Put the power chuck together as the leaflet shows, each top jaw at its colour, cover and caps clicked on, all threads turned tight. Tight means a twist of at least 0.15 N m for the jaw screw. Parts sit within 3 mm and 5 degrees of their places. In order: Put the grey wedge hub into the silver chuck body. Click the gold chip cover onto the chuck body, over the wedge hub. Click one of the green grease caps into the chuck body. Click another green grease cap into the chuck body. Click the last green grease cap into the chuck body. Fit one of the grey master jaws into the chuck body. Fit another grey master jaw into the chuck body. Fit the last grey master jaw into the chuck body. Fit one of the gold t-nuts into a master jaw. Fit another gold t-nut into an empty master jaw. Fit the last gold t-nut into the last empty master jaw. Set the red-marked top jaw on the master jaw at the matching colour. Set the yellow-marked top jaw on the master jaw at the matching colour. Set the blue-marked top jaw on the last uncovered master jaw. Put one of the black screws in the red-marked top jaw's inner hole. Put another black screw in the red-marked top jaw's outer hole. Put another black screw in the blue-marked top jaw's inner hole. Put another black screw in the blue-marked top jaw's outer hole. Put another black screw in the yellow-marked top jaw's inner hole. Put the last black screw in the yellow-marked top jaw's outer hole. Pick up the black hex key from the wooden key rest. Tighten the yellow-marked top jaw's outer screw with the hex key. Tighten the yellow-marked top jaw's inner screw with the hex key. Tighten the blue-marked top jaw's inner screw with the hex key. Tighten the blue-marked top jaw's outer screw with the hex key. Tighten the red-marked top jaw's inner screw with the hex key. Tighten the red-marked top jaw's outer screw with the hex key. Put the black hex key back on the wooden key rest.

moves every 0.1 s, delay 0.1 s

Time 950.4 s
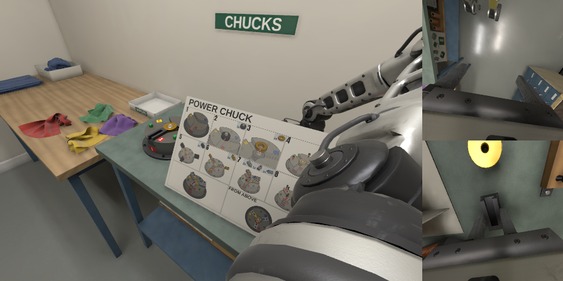C535 R575616373500600500545500590032e586512322 L410515238500600500440500420110e417480169 E447536

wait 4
R500490501
R499479504500501500500
R496465514501504500500
R493458523500508500500
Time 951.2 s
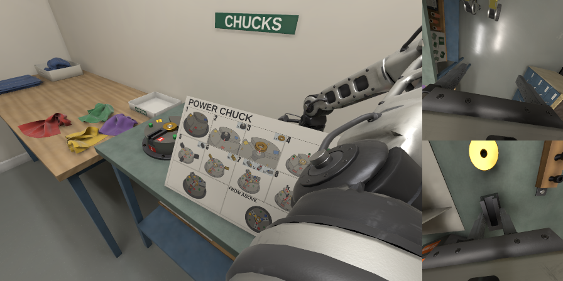C535 R575611374500600500546500589032e586511320 L410515238500600500440500420110e417480169 E447536

R490463538500512500500
R486475548500515500500e490524522
R484489550501516500500
R485497546501515500500
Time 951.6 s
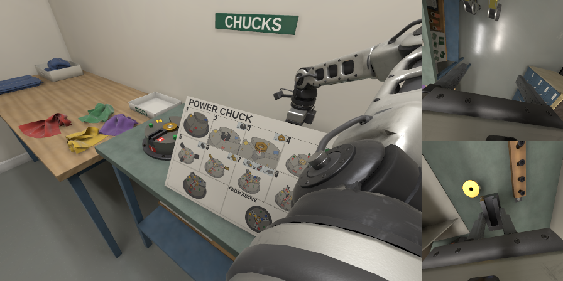C535 R569598394500600499564500577032e582518328 L410515238500600500440500420110e417480169 E447536

R489501534501511500500
R493501522501507500500
R497499511501504500500
hold
